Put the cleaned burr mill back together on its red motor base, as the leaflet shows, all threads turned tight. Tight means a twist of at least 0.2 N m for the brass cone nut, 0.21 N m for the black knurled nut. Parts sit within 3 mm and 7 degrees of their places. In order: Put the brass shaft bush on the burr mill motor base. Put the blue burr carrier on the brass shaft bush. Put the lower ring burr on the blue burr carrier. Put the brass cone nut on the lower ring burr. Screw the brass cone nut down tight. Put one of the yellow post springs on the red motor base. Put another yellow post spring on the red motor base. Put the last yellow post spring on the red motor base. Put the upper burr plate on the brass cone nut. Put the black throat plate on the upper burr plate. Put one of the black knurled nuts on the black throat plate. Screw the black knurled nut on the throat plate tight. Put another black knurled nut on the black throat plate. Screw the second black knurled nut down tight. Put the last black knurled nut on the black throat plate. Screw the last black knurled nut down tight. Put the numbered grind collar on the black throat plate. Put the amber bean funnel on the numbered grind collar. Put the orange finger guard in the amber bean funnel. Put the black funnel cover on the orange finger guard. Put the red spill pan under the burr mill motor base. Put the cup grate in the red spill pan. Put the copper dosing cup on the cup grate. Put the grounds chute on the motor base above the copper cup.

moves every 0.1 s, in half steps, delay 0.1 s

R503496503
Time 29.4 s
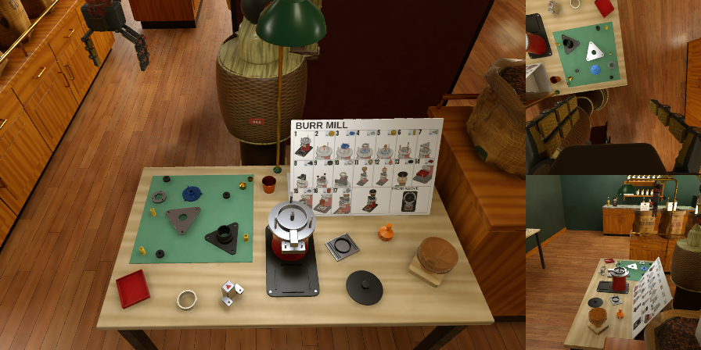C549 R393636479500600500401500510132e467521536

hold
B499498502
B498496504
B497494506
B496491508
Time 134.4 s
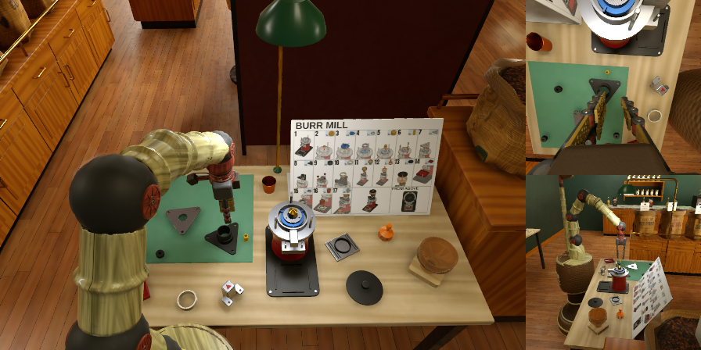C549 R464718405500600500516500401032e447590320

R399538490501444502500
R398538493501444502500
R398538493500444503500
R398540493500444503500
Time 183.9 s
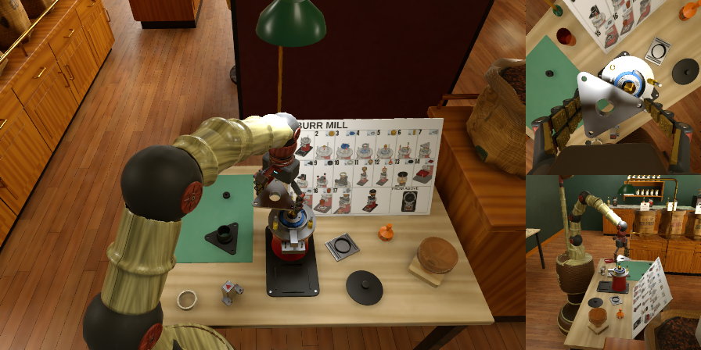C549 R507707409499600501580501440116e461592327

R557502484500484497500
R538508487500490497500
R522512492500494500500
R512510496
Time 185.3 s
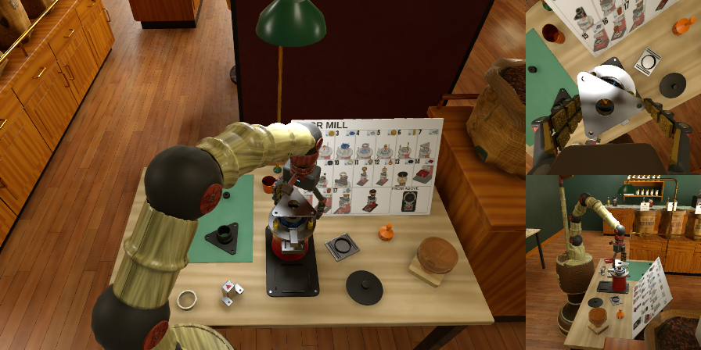C549 R521711406500600500587500451116e467595329

R500504497
R500506497
R500504497
R499504498
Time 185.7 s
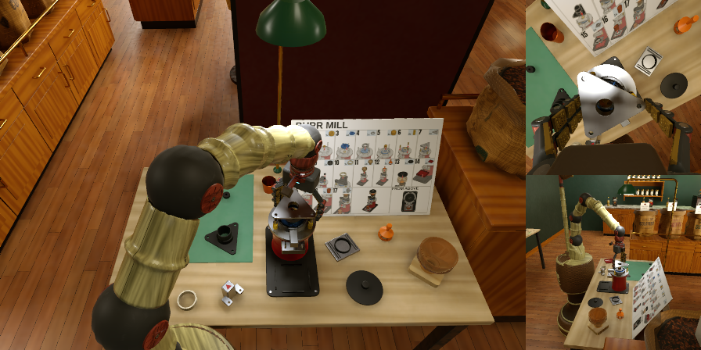C549 R521713406500600500587500451116e468595330

R497504497
R497504497
R499504496
R500504497
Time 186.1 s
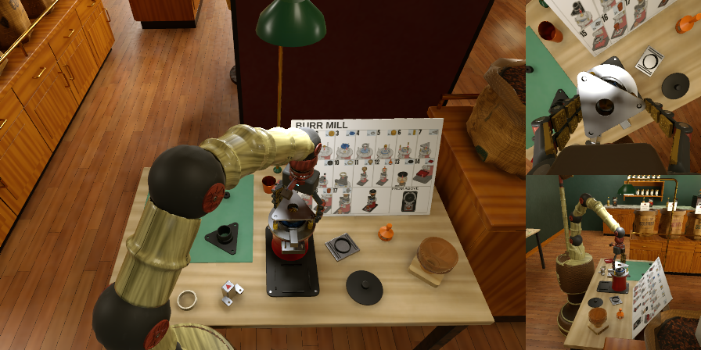C549 R521715406500600500587500451116e468596330

R500506497
R499506498
R497506497
R497504497
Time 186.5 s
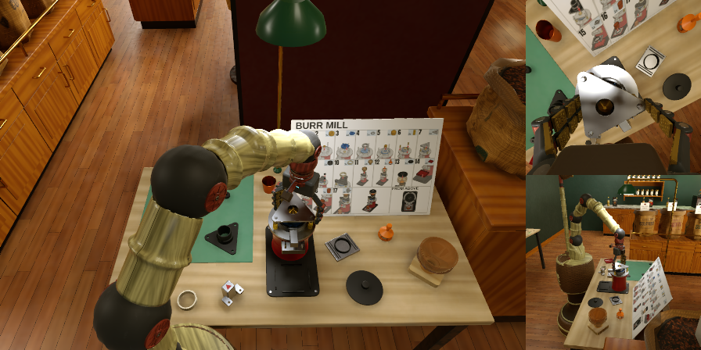C549 R521718406500600500587500451116e469597331

R499504496
R499504496
R500504497
R499502498
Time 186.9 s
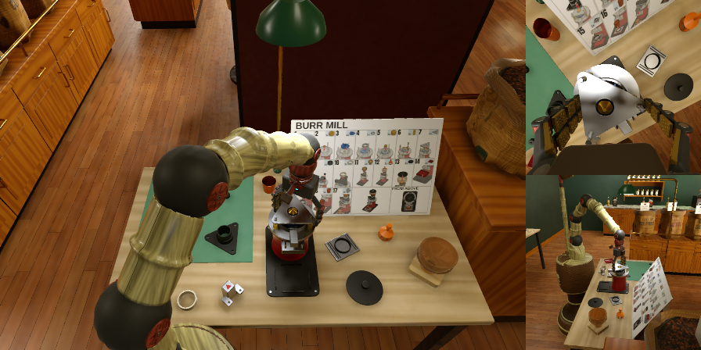C549 R521720405500600500587500451116e469597332

R499500498
hold
hold
R499494498
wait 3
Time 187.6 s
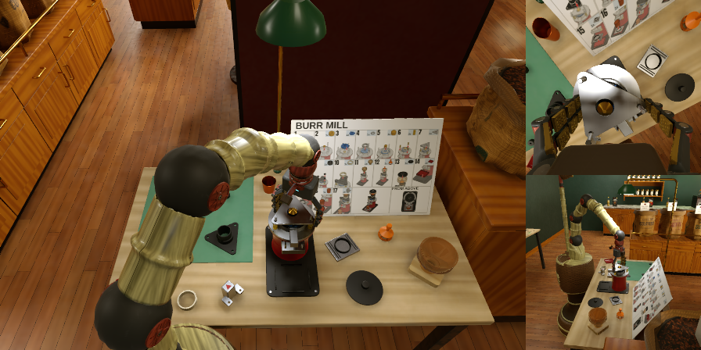C549 R521721406500600500587500451116e469598332

R500496497500500500510
hold
hold
hold
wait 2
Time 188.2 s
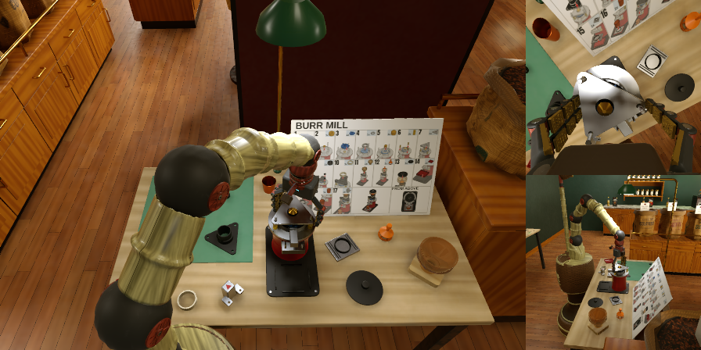C549 R521721406500600500587500451124e469598332

hold
hold
R499484496
R499468496
R497444497
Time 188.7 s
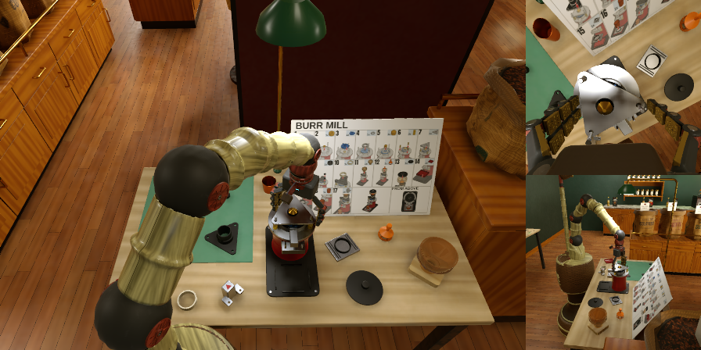C549 R521720406500600500587500451126e469597332

R493434498500500500460
R478440502500500500460
R460456504500500500460
R431474507
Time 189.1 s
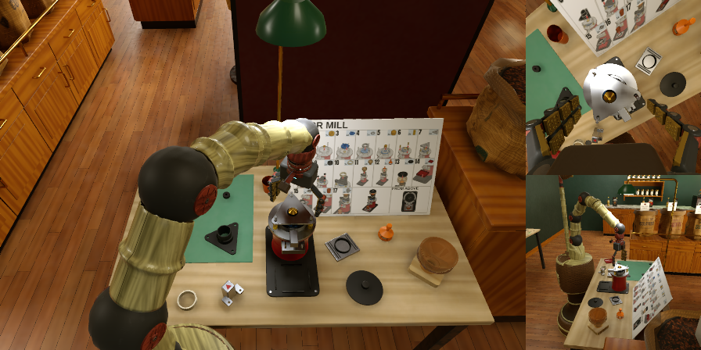C549 R519708406500600500587500451126e466594328

R411484511
R399490513498500501460
R396494512500500503460
R398510511501500502464
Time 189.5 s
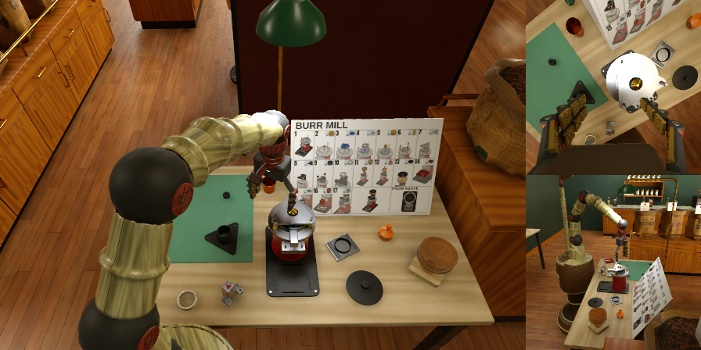C549 R499705409501600500587499451102e458591325

R402526510
R415550510
R431570507
R441586504
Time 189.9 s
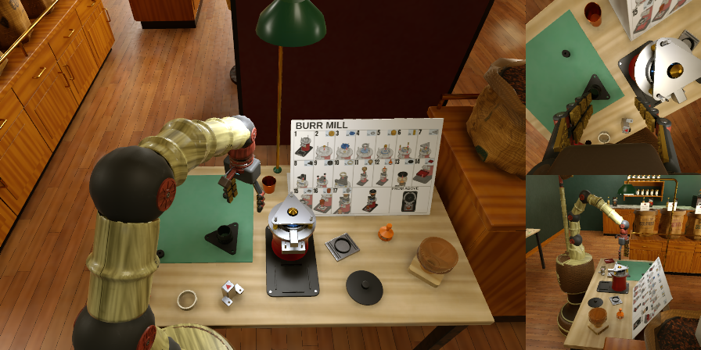C549 R480713412501600500587499451086e452591325

R445590506
R447586505
R451580504
R459568500
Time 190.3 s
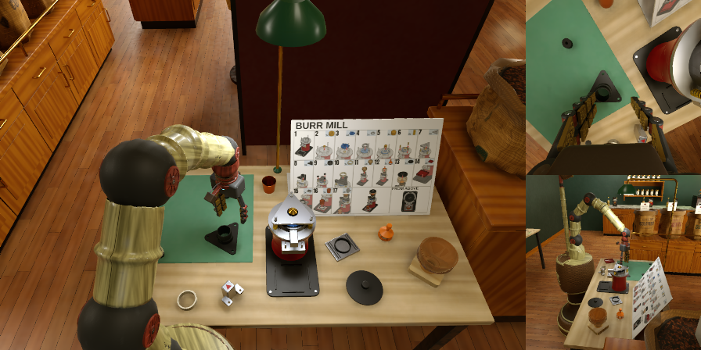C549 R468731414501600499587499451070e450596334

R467554501
R477536501
R483526498
R489514499
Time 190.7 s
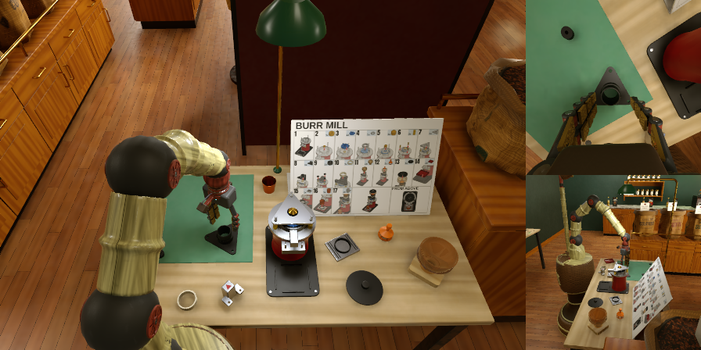C549 R462743415501600500587499451070e449600340

R493508498
hold
hold
hold
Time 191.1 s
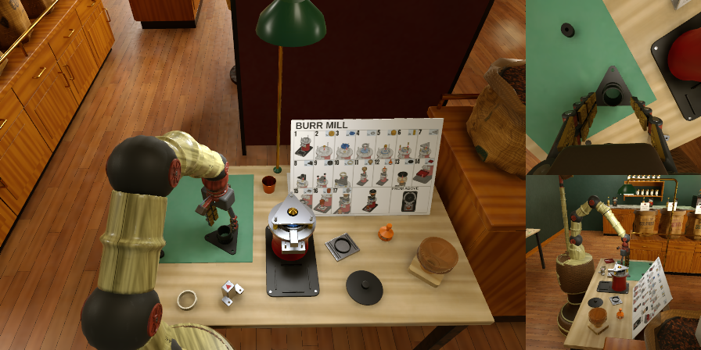C549 R461745415500600500587500451070e449601342

R499510498
R497524500
R497538500498500501500
R499540498
R500534497
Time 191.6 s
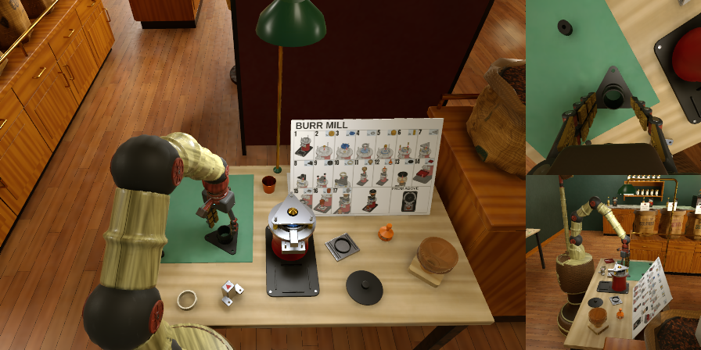C549 R460750415500600500587500451070e449604345

R500522497
R497512497
R497508497
hold
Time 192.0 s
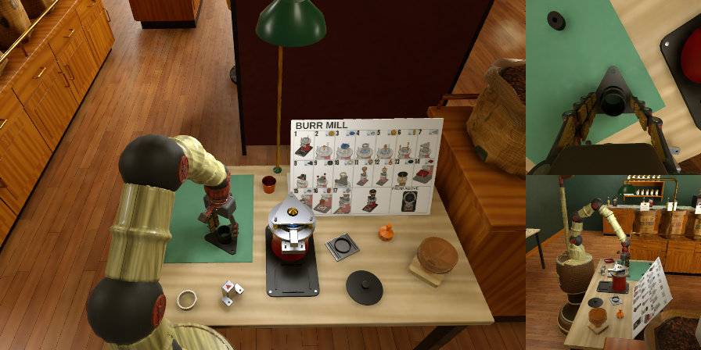C549 R460756415500600499587500451070e450607349

R500498497
R500496497502500499468
hold
hold
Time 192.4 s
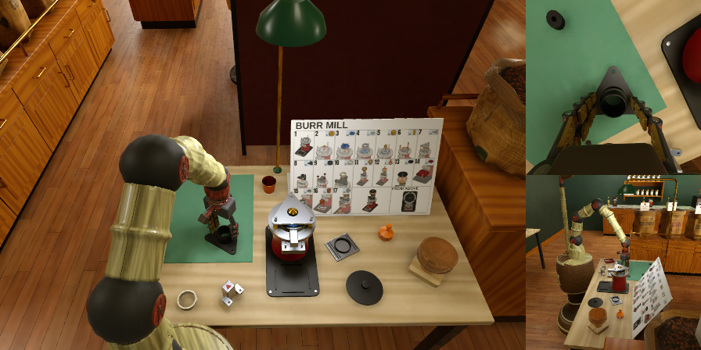C549 R460757415500600500587500451070e450607349

hold
hold
hold
hold
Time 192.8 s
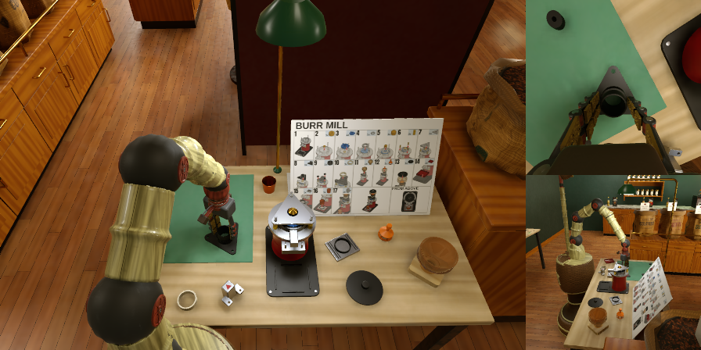C549 R460757415500600500587500451057e450607349

hold
hold
hold
R500480497
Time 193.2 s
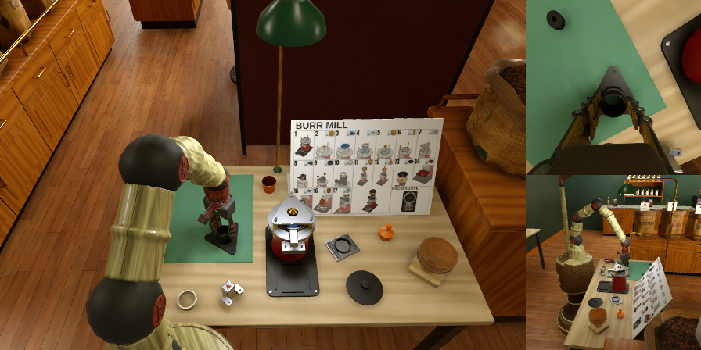C549 R460757415500600500587500451050e450607349

R505460496500498500500
R516432497500494500500
R527412496500492500500
R537398495500490500500
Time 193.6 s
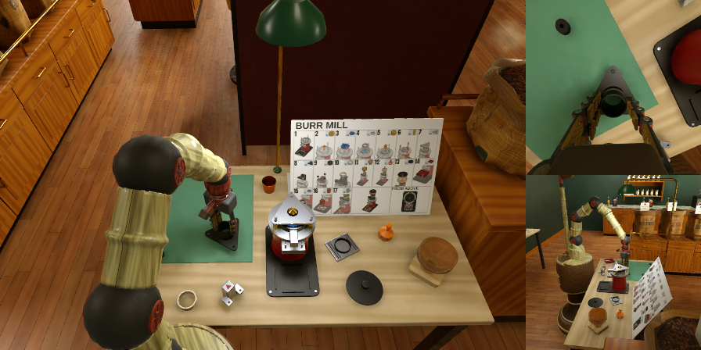C549 R463747415500600500588500453050e450604344

R543394493500488500500
R546392493497488500500
R549394494497488500500
R547394495499486498500
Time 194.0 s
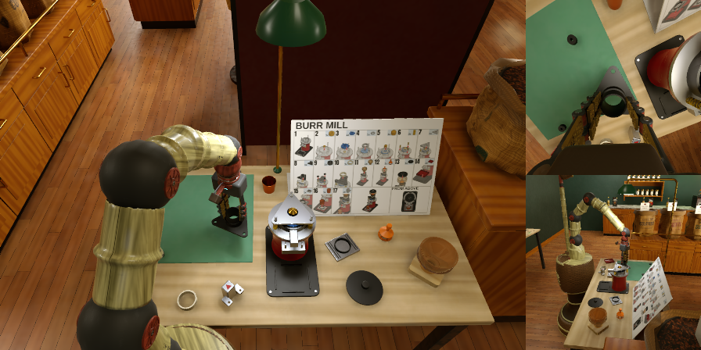C549 R472725413500600500592500461050e451595333

R546394493499486498500
R546394493499488498500
R546402493500488500500
R551422492500486500500
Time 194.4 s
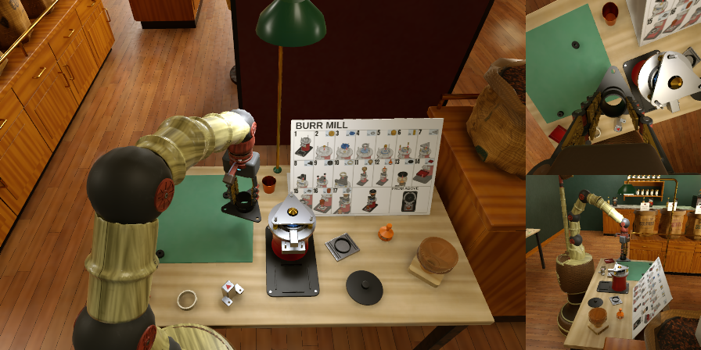C549 R482704412500600500595500470050e451590324

R558448492499484498500
R575472490500480497500
R588488488500476497500
R591494485500474500500
